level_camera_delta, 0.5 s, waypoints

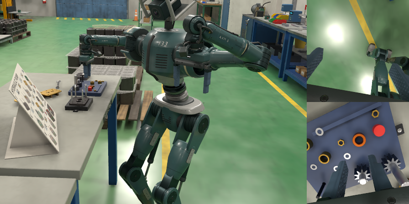R -376 520 1947, 0 100 -1, -19 -1 -98, 35. L 139 329 1121, 1 100 -1, -76 1 65, 110. Base. Camera 623, 1 33 94, 100 -3 0

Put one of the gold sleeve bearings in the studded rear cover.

R514546572500516500500 L500500500 B500500500
